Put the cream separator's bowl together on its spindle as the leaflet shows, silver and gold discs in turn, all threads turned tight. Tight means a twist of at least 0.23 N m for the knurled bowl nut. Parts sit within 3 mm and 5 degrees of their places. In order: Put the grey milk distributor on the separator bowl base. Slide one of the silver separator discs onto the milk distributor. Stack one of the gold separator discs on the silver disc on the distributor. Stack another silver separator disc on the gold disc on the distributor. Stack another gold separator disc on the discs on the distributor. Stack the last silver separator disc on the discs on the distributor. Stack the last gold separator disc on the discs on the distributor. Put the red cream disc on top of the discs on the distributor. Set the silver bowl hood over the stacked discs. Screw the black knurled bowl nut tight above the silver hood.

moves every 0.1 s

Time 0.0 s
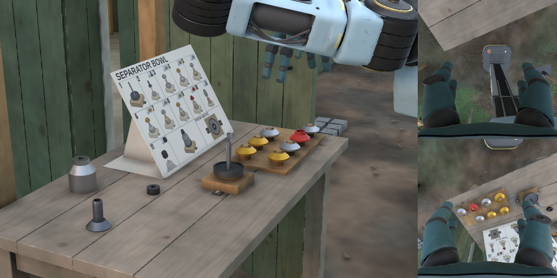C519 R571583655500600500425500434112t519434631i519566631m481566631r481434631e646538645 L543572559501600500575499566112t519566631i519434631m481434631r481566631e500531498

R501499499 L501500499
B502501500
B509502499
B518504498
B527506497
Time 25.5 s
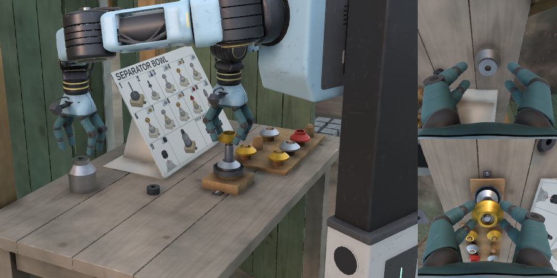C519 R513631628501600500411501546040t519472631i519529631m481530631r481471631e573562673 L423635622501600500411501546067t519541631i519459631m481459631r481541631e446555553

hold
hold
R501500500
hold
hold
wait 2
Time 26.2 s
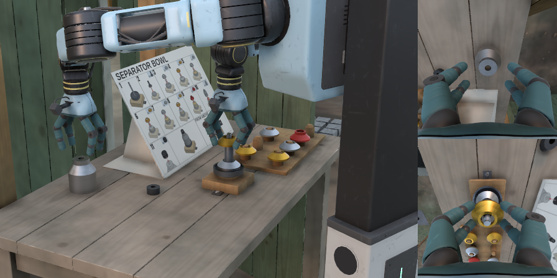C519 R513633628500600500411500546040t519472631i519529631m481530631r481471631e573563673 L423635622501600500411501546067t519541631i519459631m481459631r481541631e446555553

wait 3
R502501500
R502504499
R502510499
R502516499
R502522500
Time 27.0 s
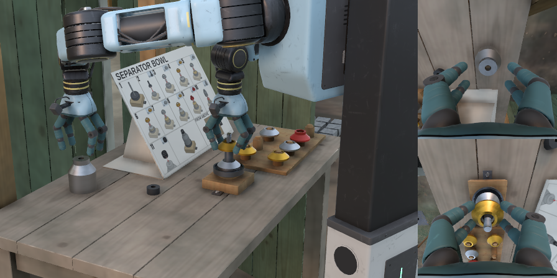C519 R513637628501600500411501546040t519472631i519529631m481530631r481471631e573565672 L423635622501600500411501546067t519541631i519459631m481459631r481541631e446555553

R501526500
R501526500
R502522499
R502514499
hold
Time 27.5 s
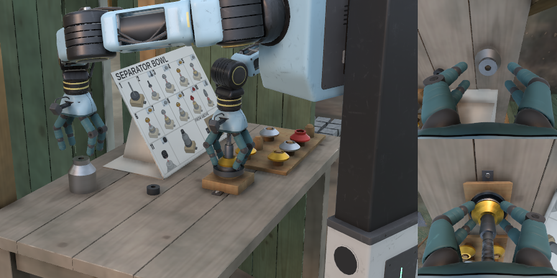C519 R513646628501600500411501546040t519472631i519529631m481530631r481471631e573569670 L423635622501600500411501546067t519541631i519459631m481459631r481541631e446555553

R501502500
Re499497501
hold
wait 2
Rt500503499i500496499m500495499r500505499
R502500500t500499500i500499500m500499500r500499500
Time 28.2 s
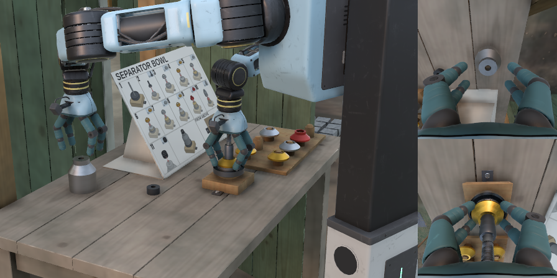C519 R513647628500600500411500546041t519472631i519529631m481530631r481471631e572569670 L423635622501600500411501546067t519541631i519459631m481459631r481541631e446555553

Rt500498500i500502500m500502500r500498500
R502497501t500496500i500504500m500504500r500496500
R503485504t500489500i500511500m500511500r500490500
R506473510t500480500i500520500m500519500r500482500
R513470523t500485500i500515500m500514500r500485500
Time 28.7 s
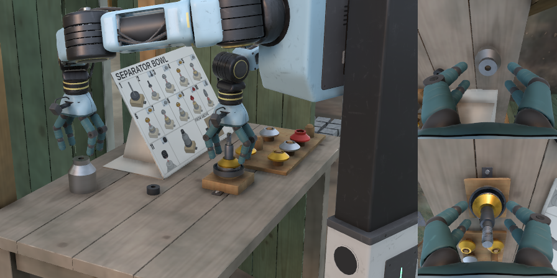C519 R514641630500600500411500546070t519456631i519543631m481543631r481458631e574567672 L423635622501600500411501546067t519541631i519459631m481459631r481541631e446555553

R520473537i500509500r500491500
R525481549
R528488555e543483519
R527494557e542486515
R526499558e539488511
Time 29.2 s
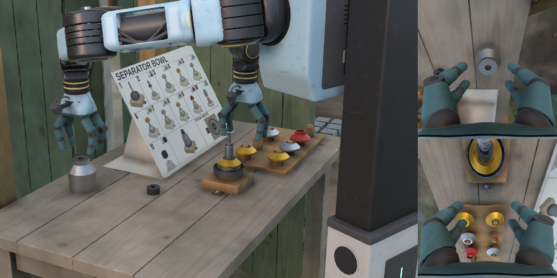C519 R524635652500600500411500546079t519452631i519548631m481548631r481452631e590560680 L423635622501600500411501546067t519541631i519459631m481459631r481541631e446555553

R525502559
R525503559
R525503559
R524503559
R524504559
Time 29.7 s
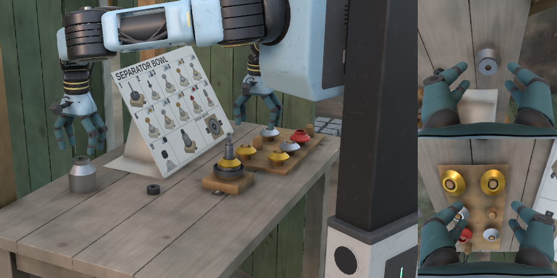C519 R534636677500600499411500546079t519452631i519548631m481548631r481452631e606557683 L423635622501600500411501546067t519541631i519459631m481459631r481541631e446555553

R524505559
R524509556e512497500
R522513553
R519516545
R515516535
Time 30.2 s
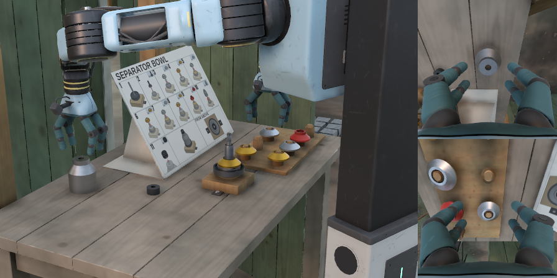C519 R543641700500600499411501546079t519452631i519548631m481548631r481452631e612557682 L423635622501600500411501546067t519541631i519459631m481459631r481541631e446555553

R510512521
hold
hold
hold
hold
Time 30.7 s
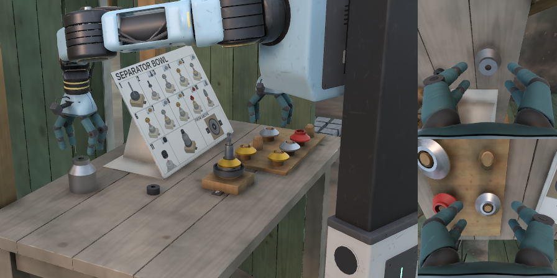C519 R545644704500600500411500546079t519452631i519548631m481548631r481452631e612558682 L423635622501600500411501546067t519541631i519459631m481459631r481541631e446555553

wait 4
R500500499
hold
hold
R500499499
hold
hold
R501510499t500513500i500488500m500488500r500512500
R501520499
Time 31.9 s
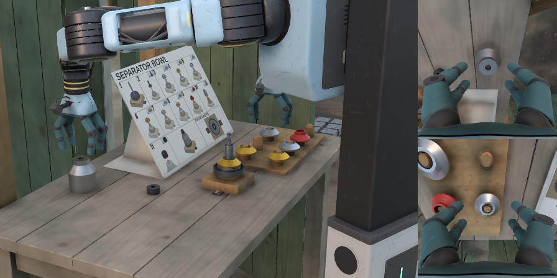C519 R545644704500600500411500546075t519455631i519546631m481546631r481454631e612558682 L423635622501600500411501546067t519541631i519459631m481459631r481541631e446555553

R501525499t500513500i500488500m500488500r500512500
R501523499t500510500i500488500m500488500r500512500
R500515499t500505500i500495500m500495500r500505500
Rt500505500i500495500m500495500r500505500
Ri500496499m500496499r500504499
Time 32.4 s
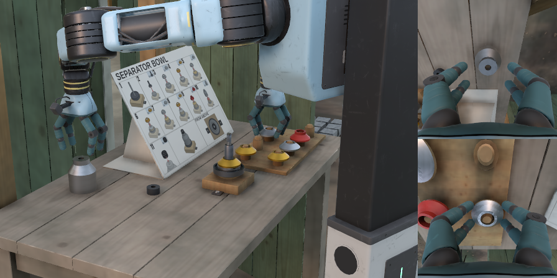C519 R545653704500600500411501546045t519470631i519532631m481532631r481468631e609562681 L423635622501600500411501546067t519541631i519459631m481459631r481541631e446555553

Rt500510498i500485497m500484497r500516497
Rt500516495i500475492m500474492r500525492
Rt500516495m500475492r500525492
Rt499511497i500481495m500480494r500519494
Rt499508498i500485496m500484496r500515496
Rt499506499i500488497m500487497r500512497
Rt500505499i500490498m500489498r500510498
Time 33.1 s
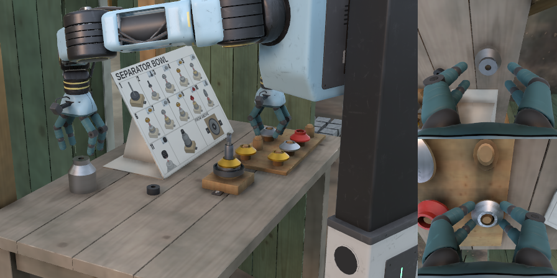C519 R545653704500600500411500546039t519472630i519528630m481529631r481471631e609562681 L423635622501600500411501546067t519541631i519459631m481459631r481541631e446555553

R501493499i500491498m500490498r500510498
R501481499
R500467498t499507499m500489498r500511498
R499454495i500490498r500512498e511480503
R495450486e509479503
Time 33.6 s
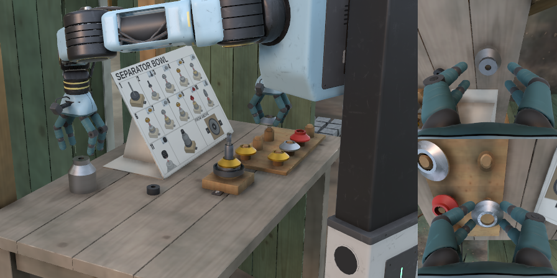C519 R544641703500600500411500546040t519472630i519528630m481529631r481471631e612558682 L423635622501600500411501546067t519541631i519459631m481459631r481541631e446555553

R490453472e503481503
R484463458t500506499r500511498e498488502
R479475448e489493502
R477483443t500505499i500492499m500490498r500510498e482496502
R476488440r500509498
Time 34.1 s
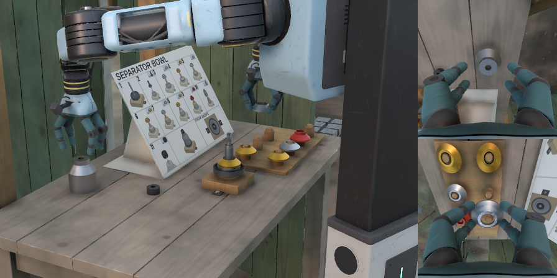C519 R536628684500600500411500546040t519472630i519529631m481530631r481471631e611553683 L423635622501600500411501546067t519541631i519459631m481459631r481541631e446555553

R476489440
R476490440m500491498
R477490440
R477490440e464501497
R477490440e461500495
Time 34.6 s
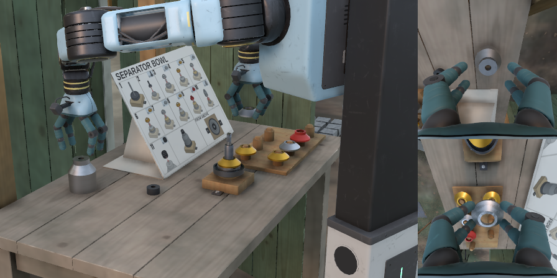C519 R526624659501600500411500546040t519472630i519529631m481530631r481471631e598553683 L423635622501600500411501546067t519541631i519459631m481459631r481541631e446555553

R477491440e458501492
R477493440e455504488
R477495440e453505484
R479504445e457509482
R483516455e465514482
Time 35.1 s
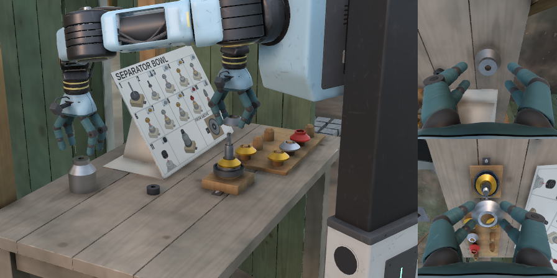C519 R515623634501600500411501546040t519472630i519529631m481530631r481471631e579555677 L423635622501600500411501546067t519541631i519459631m481459631r481541631e446555553

R489526469e476516485
R495530484
R499524494
R501515499
hold
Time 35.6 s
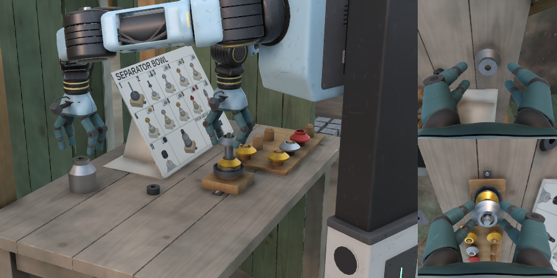C519 R513633628501600500411501546040t519472630i519529631m481530631r481471631e572561673 L423635622501600500411501546067t519541631i519459631m481459631r481541631e446555553

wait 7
R502499500
hold
hold
R503502500
R503504499
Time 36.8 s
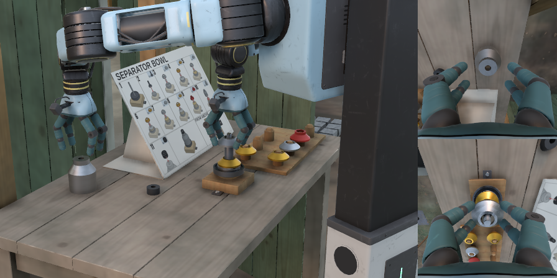C519 R513633628500600500411500546040t519472630i519529631m481530631r481471631e572561673 L423635622501600500411501546067t519541631i519459631m481459631r481541631e446555553

R502509499
R502514499
R501519500
R501522500
R502522499
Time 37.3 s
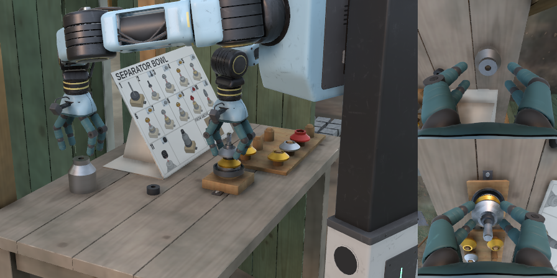C519 R513641628501600500411501546040t519472630i519529631m481530631r481471631e572564672 L423635622501600500411501546067t519541631i519459631m481459631r481541631e446555553

R502520500
R502513499
hold
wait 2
R501500500t500504500i500494499m500493499r500506499
Rt500501500i500498500m500498500r500502500
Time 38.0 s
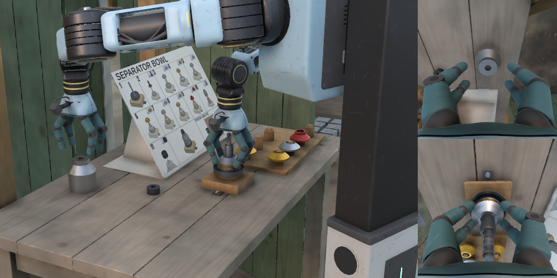C519 R513645628500600500411500546041t519472631i519529631m481530631r481471631e572567671 L423635622501600500411501546067t519541631i519459631m481459631r481541631e446555553

Rt500499500i500501500m500501500r500499500
R502497500t500497500i500503500m500503500r500497500
R503486503t500495500i500505500m500505500r500495500
R506475509t500482500i500517500m500517500r500483500e507484510
R512470522t500482500i500519500m500517500r500483500
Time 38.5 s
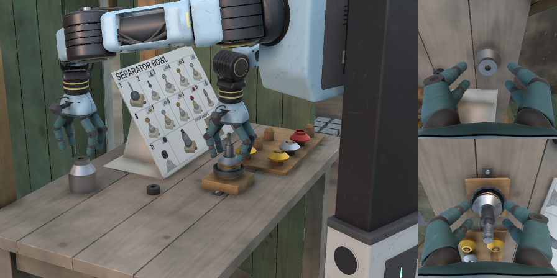C519 R514640630500600500411500546063t519460631i519539631m481540632r481461631e573565672 L423635622501600500411501546067t519541631i519459631m481459631r481541631e446555553

R520473534t499487500i500513500m500512500r500487500
R528481542
R536490544r500498500
R543500538
R549507532e552493512
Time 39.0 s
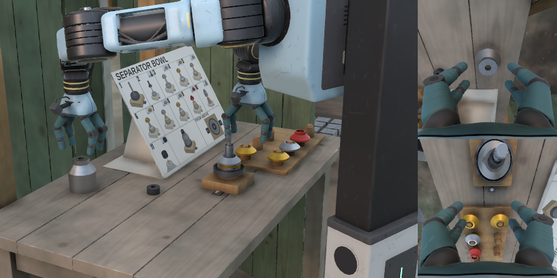C519 R528635647500600500411500546080t518452631i519548631m481548631r481452631e590558681 L423635622501600500411501546067t519541631i519459631m481459631r481541631e446555553

R550515525e549497507
R548519521e546500503
R542521517e538502500
R533520513
R521513508
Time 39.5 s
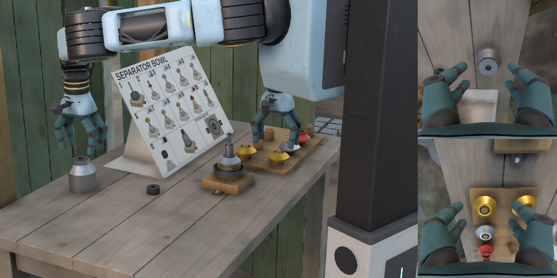C519 R545643655500600500411500546080t518452631i519548631m481548631r481452631e610558682 L423635622501600500411501546067t519541631i519459631m481459631r481541631e446555553

R510507503
hold
hold
hold
hold
hold
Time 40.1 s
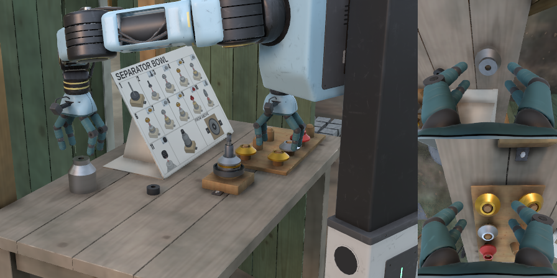C519 R547644655500600500411500546080t518452631i519548631m481548631r481452631e612558682 L423635622501600500411501546067t519541631i519459631m481459631r481541631e446555553

R501510500t500512500i500489500m500489500r500511500
R501521500
R501526500t500512500i500489500m500489500r500511500
R501523500t500512500i500489500m500489500r500511500
R501514499t500505500i500490500m500490500r500510500
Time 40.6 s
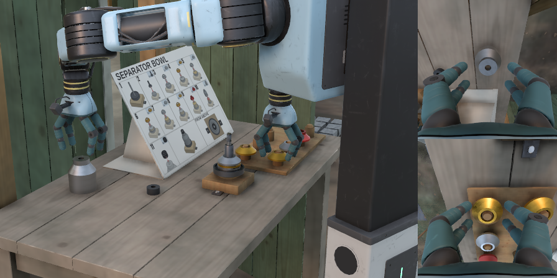C519 R547652656501600500411501546050t518468631i519534631m481534632r481466632e610562681 L423635622501600500411501546067t519541631i519459631m481459631r481541631e446555553

Rt500505500i500495500m500495500r500505500
Rt500501499m500499499
Rt500509498i500489497m500489497r500511497
Rt500515496i500479494m500478494r500521494
R500500500t500517496i500475492m500474492r500524492
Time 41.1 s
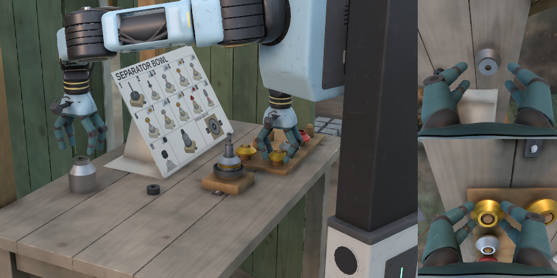C519 R547653656500600500411500546040t518472630i519529631m481529631r481472631e610563681 L423635622501600500411501546067t519541631i519459631m481459631r481541631e446555553

Rt500514497i500478494m500478494r500520494
Rt500511498i500482496m500482496r500517496
Rt500509498i500485497m500485497r500514497
Rt500508498i500487497m500487497r500511497
R501493499t500506499i500490498m500490498r500509498
R501482499r500508498
R500469499i500491498m500491498
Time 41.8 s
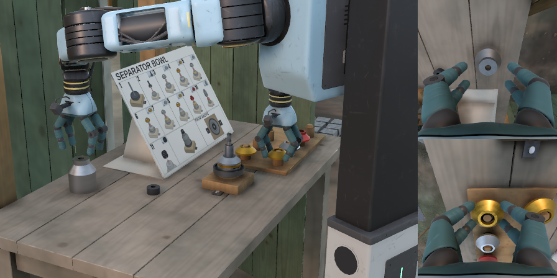C519 R547651656500600500411500546041t519472631i519529631m481529631r481472631e610562681 L423635622501600500411501546067t519541631i519459631m481459631r481541631e446555553

R499457498e505480504
R493451493i500490498m500490498r500509498e497479504
R484449485e485480504
R474454477e471486503
R465462470e457490501
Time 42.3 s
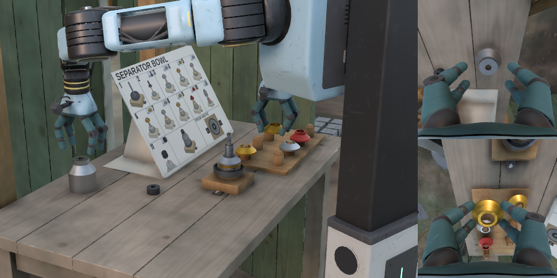C519 R542631652500600500411500546041t519472631i519529631m481529631r481471631e608554683 L423635622501600500411501546067t519541631i519459631m481459631r481541631e446555553

R459471466e447495497
R456478463e443497493
R455485461
R455491460
R459502463
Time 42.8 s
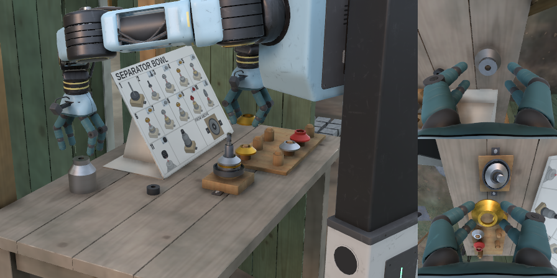C519 R523622636501600500411501546041t519472631i519529631m481529631r481471631e584553680 L423635622501600500411501546067t519541631i519459631m481459631r481541631e446555553

R467516470
R479526480
R490530490
R498526497
hold
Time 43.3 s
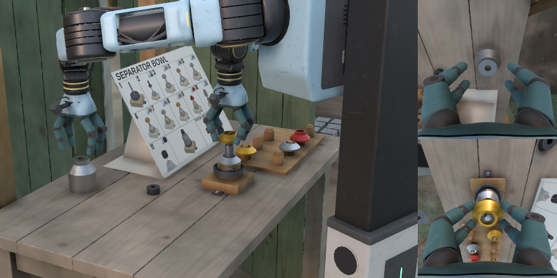C519 R513631628501600500411501546041t519472631i519529631m481529631r481471631e572559673 L423635622501600500411501546067t519541631i519459631m481459631r481541631e446555553

R502506500
hold
hold
hold
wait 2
R501502500
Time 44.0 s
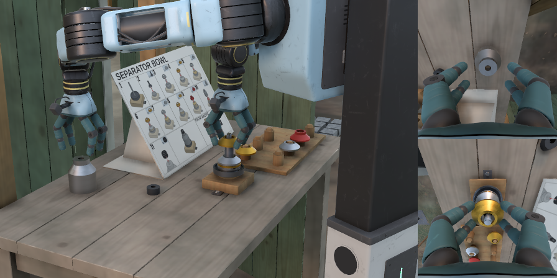C519 R513633628500600500411500546041t519472631i519529631m481529631r481471631e572560673 L423635622501600500411501546067t519541631i519459631m481459631r481541631e446555553

R501505499
R501512499e498503498
R501519499e497505497
R501524500
R502525500
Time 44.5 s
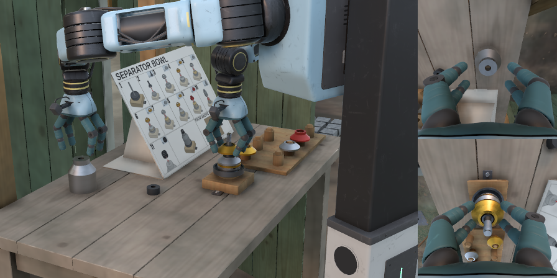C519 R513639628501600500411501546041t519472631i519529631m481529631r481471631e571562672 L423635622501600500411501546067t519541631i519459631m481459631r481541631e446555553

R501517500i501489498m501490498r501509498
R502509499i501489498m501490498r501509498
Ri501489498m501490498r501509498
Ri501490498m501490498r501509498
R501499500i501490498m501490498r501509498
Ri501490498m501490498r501509498
Rt500503499i501495499m501495499r501505499
R501500500t500501500i500499500m500501500r500501500
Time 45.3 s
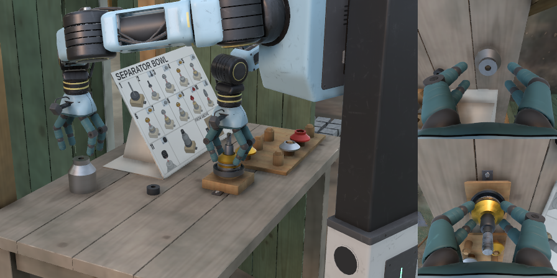C519 R513644628500600500411500546042t519471630i519530631m481530631r481471631e571564671 L423635622501600500411501546067t519541631i519459631m481459631r481541631e446555553

Rt500498500i500502500m500502500r500498500
Rt500496500i500504500m500504500r500496500
R503491502t500489500i500510500m500510500r500489500
R505477507t500481500i500519500m500519500r500481500
R511469518t500485500i500515500m500515500r500485500
R519470534i500509500m500509500
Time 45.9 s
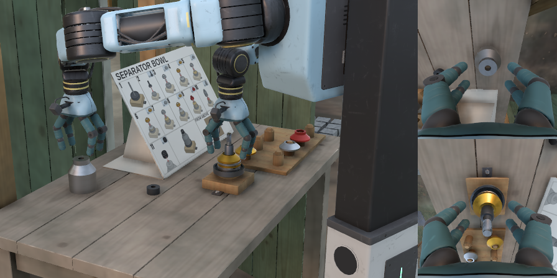C519 R514638630500600500411500546075t519454631i519545631m481545631r481455631e574562674 L423635622501600500411501546067t519541631i519459631m481459631r481541631e446555553

R528478546
R536488551e549484521
R542497550e555487518
R547504548e557490513
R550508545
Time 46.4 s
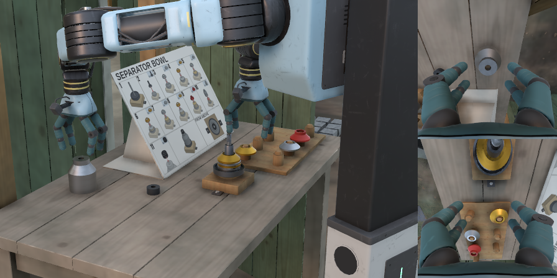C519 R529633651500600500411500546080t519452631i519548631m481548631r481452631e595555682 L423635622501600500411501546067t519541631i519459631m481459631r481541631e446555553

R552510543
R551513542
R550516540
R545520536
R537521530
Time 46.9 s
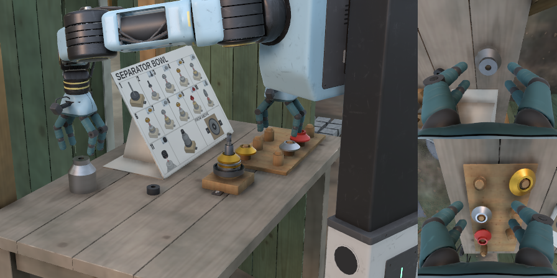C519 R550639669500600499411500546080t519452631i519548631m481548631r481452631e620554682 L423635622501600500411501546067t519541631i519459631m481459631r481541631e446555553

R526518521
R515511511
hold
hold
hold
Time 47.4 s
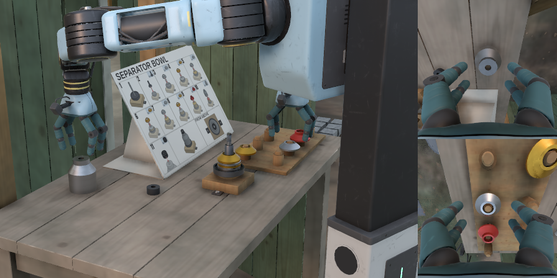C519 R557644674500600500411500546080t519452631i519548631m481548631r481452631e625555680 L423635622501600500411501546067t519541631i519459631m481459631r481541631e446555553

hold
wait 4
R499499499e496496502
Re496496502
hold
hold
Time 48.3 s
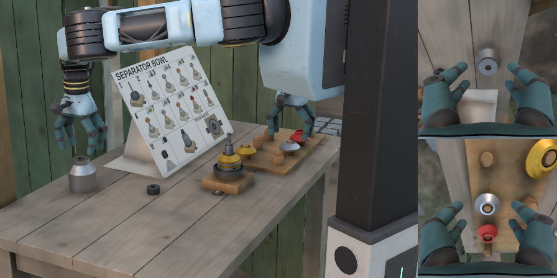C519 R556644674500600500411500546080t519452631i519548631m481548631r481452631e624554680 L423635622501600500411501546067t519541631i519459631m481459631r481541631e446555553

hold
R501510499t499507500i500495500m500494500r500507500
R501521499t499513500i500489500m500488500r500513500
R501526499t500513500i500489500m500488500r500513500
R501523499t500513500i500489500m500488500r500512500
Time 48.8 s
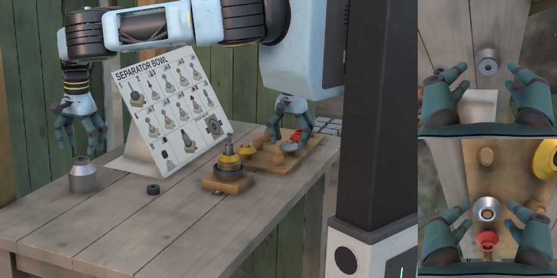C519 R556650674500600500411501546058t519465631i519539631m481538631r481464631e622556681 L423635622501600500411501546067t519541631i519459631m481459631r481541631e446555553

R501514499t500505500i500489500m500489500r500506500
R501507499t500505500i500495500m500495500r500505500
Rt500503500i500495500m500495500r500505500
Rt500505500i500493499m500493499r500507499
Rt500513497i500480494m500479494r500520495
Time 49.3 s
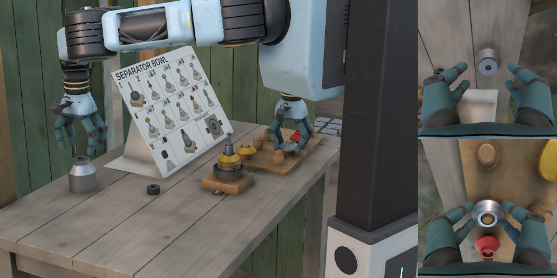C519 R556653674500600500411500546043t519471631i519530631m481530631r481471631e621558681 L423635622501600500411501546067t519541631i519459631m481459631r481541631e446555553

Rt500520494i500470489m500468489r500530490
Rt500516495i500476492m500474491r500524492
Rt500512497i500482495m500480494r500519494
Rt500509498i500486497m500484496r500515496
Rt500507499i500489498m500487497r500512497
R501492500t499505499i500491498m500489498r500510498
R500480500i500491498m500490498r500509498
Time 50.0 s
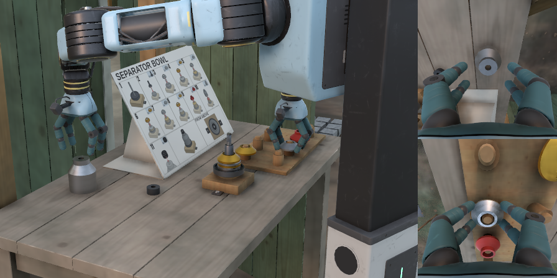C519 R556653674500600500411500546041t519472630i519529631m481529631r481472631e622558680 L423635622501600500411501546067t519541631i519459631m481459631r481541631e446555553

R499465498i500492498r500509498
R497453495
R489449487i500490498m500489497r500510498
R479452476t500507499m500488497r500511498e485486505
R469461466i500489498e468490508
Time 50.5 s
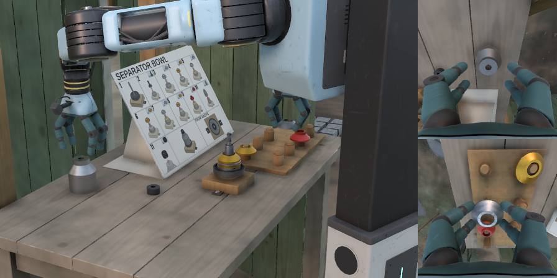C519 R553635671500600500411500546041t519472630i519529631m481529631r481471631e624552681 L423634622501600500411501546067t519541631i519459631m481459631r481541631e446555553

R461471458e454493509
R457480453
R456483451
R456485450i500491499
R456486450
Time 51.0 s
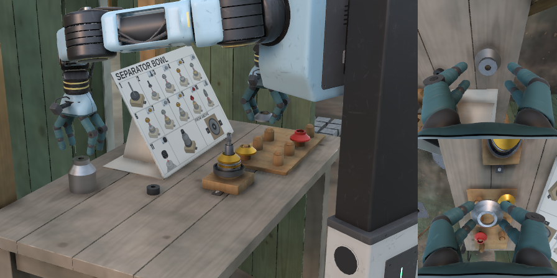C519 R535625652501600500411501546041t519472631i519529631m481529631r481471631e601551683 L423635622501600500411501546067t519541631i519459631m481459631r481541631e446555553

R456489450e439503489
R456492450t500506499i500491498m500489498r500510498e438503483
R460502454e443506479
R466515461t500505499i500492498m500490498r500509498e454512479
R476525473e468516482
